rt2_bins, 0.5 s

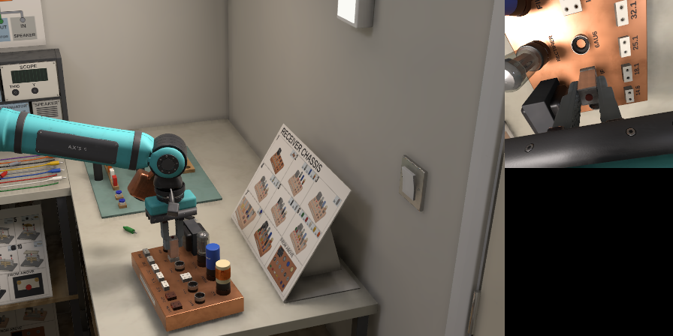R 165 -550 90, 0 0 -100, -49 87 0, 21. Base. Camera -1236 -869 948, 90 8 -42, 9 -100 0

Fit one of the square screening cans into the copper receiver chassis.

0 128 127 132 128 128 128 255 128 128 128
